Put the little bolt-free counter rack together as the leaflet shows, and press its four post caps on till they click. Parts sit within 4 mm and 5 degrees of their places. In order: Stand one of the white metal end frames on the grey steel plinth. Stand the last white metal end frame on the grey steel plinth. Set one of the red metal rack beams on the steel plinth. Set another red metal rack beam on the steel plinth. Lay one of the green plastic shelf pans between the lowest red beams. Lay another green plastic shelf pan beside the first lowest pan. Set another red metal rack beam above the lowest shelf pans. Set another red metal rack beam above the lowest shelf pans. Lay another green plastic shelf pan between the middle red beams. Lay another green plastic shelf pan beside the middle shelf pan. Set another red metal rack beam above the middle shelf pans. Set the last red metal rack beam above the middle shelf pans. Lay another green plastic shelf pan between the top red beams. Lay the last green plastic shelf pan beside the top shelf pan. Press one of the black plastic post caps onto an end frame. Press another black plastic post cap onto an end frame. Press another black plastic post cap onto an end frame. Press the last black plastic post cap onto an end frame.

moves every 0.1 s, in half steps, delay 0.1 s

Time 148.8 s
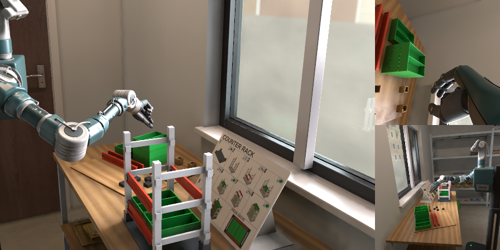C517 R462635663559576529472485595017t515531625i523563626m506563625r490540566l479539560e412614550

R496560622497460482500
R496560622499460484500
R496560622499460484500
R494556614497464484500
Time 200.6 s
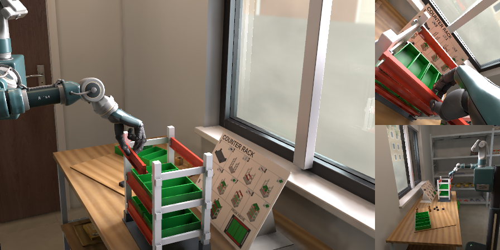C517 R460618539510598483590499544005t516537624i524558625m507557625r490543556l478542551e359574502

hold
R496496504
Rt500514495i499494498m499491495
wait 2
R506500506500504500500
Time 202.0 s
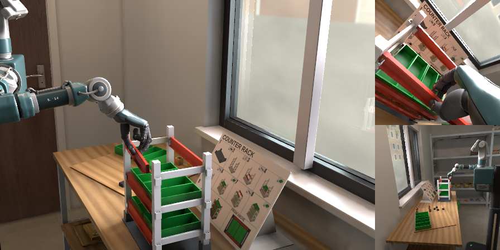C517 R464619543509598482591499541005t516537624i524558625m507557625r490543556l478542551e366579503

R508498506500490500500
R506498502
R504500496500498498500
R500498494
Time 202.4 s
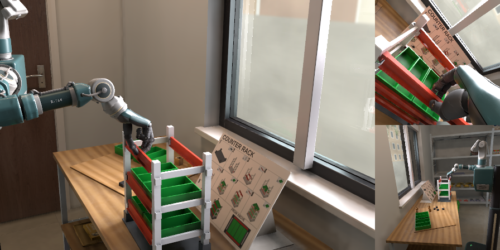C517 R466619543510598483589499546005t516537624i524558625m507557625r490543556l478542551e367580504

R498498498
hold
hold
R498500502500498502500
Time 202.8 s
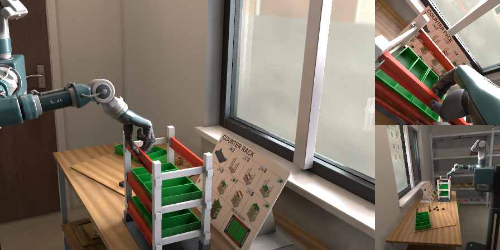C517 R467619542510598483589499546005t516537624i524558625m507557625r490543556l478542551e367580504

R498502502502498504500
R498506502
R498510502
R496512502
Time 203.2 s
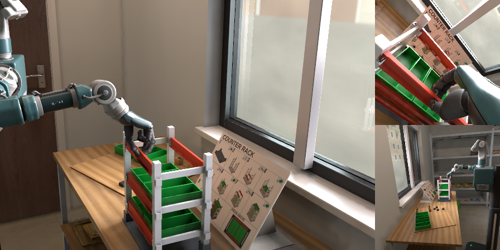C517 R467621542509598484588500547005t516537624i524558625m507557625r490543556l478542551e367580504

R496514502
R496516502
R498516502
hold
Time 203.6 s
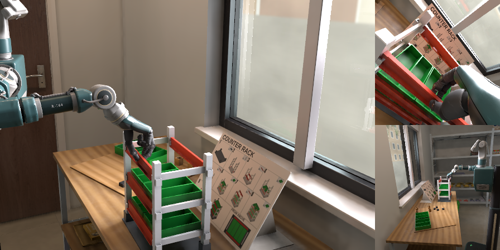C517 R467624542509598484588500547005t516537624i524558625m507557624r490543556l478542551e367580504

R498502502
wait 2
R498502502t500507498i499497499m499495498
Rt500499500i500499500m500499500
R498504502i500501500m500501500
R498500502t500499500i500502500m500502500
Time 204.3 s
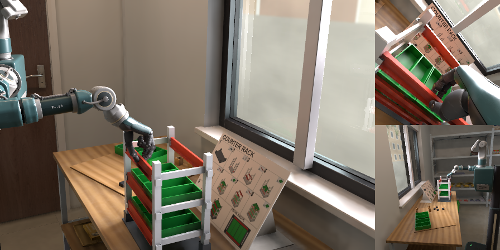C517 R467625542509598484588500547007t515535624i524558625m507557625r490543556l478542551e367580504

R496478502t500499500i500503500m500503500
R496452504t500501500i500500499m500500499
R498436514500496498500t500498500i500502500m500502500
R497436530500492496500t500497500m500503500r500499502l500499501
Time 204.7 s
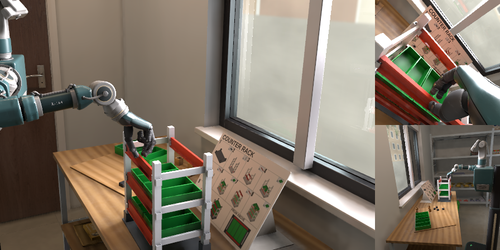C517 R467619543509598484588500547010t515535624i524560624m507559624r490543556l478542551e367580504

R496450562498482492500m500503501r500499504l501498505
R493466594496472488500t500498500i500502501m500502501r500497505l500498504
R492478618497464484500r500499506l501498504
R491488630497460484500t500499500l501498503
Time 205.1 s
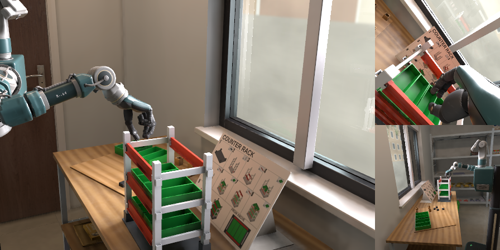C517 R466609560520597485577493563016t515532624i524563626m507562625r490540562l478540555e374584506

R491502634499458482500r500501503l501499503e545526522
R491516634499458482500r500500502e545526524
R491528630499460482500r500500502
R492542628499460482500l500500501
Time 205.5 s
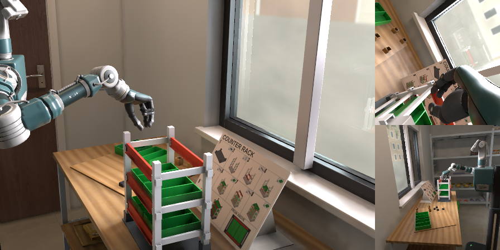C517 R465611585534594491557487581017t515531624i524563626m507562625r490541565l479538558e381589510

R490554624499462484500r500499501
R490560622499462484500l500501501
R492566618499462482500
R494566616499464482500
